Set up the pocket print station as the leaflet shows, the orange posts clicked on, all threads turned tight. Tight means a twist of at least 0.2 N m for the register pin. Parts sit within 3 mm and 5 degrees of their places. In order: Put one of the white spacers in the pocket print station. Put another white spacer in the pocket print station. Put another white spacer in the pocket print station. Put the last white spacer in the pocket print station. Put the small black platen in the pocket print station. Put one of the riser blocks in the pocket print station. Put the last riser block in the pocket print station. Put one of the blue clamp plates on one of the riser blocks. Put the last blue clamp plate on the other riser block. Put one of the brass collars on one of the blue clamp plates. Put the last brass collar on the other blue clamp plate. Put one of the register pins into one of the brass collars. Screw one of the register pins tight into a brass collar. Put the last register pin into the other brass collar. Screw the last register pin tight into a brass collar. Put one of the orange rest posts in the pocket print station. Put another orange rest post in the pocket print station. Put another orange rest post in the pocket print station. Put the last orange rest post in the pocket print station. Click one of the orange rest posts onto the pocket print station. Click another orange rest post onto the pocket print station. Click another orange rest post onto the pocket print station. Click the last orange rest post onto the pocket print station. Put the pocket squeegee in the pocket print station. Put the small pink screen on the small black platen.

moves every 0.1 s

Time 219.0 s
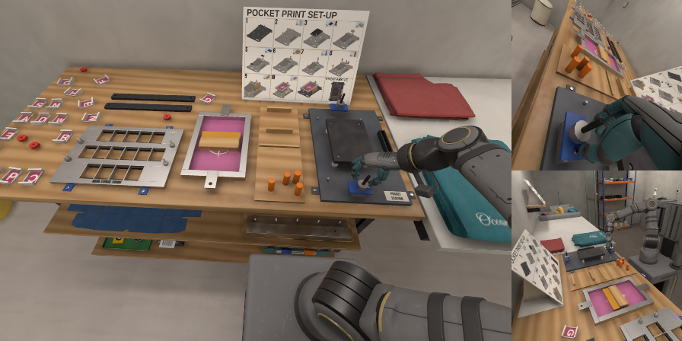C554 R573622331500600500422500563025t512520604i517558605m503558605e575557244 E503554

R495502487500469500500
R499502495500457500500t501501500
R501502499500454500500
R501502500500465500500
R500502500499479500500
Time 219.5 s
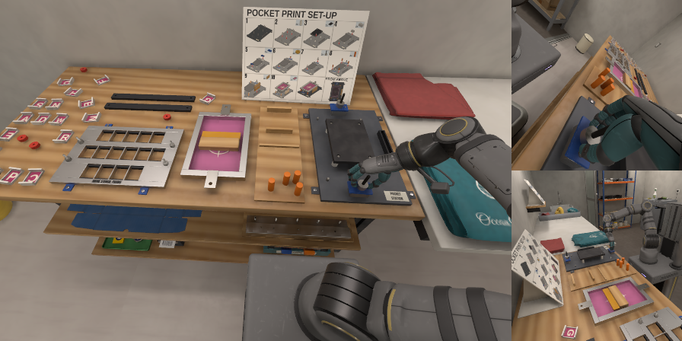C554 R572622328500600501402500521025t513520604i517558605m503558605e583561250 E503554

hold
hold
R500501501500499500500
hold
hold
Ri500498500m500497500
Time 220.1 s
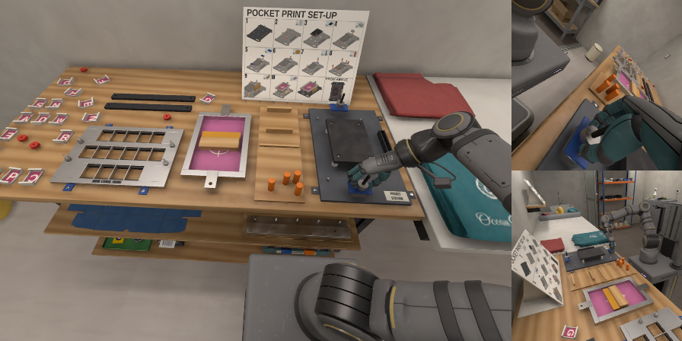C554 R571622328500600500401500513025t513520604i517558605m503558605e585562252 E503554

Ri500496500m500495500
Ri500496500m500495500
Ri500501500m500495500
Rt500505499i500497499m500499499
Rt501515496i500490497m500496498
Rt501520494i500487496m500494497
hold
R500501500
Ri499488496m501493497
Rt501519494i499487496
hold
Rt501520494
Rt501520493
Rt501521493i498486495
Rm500492497
Rt502522492e496497501
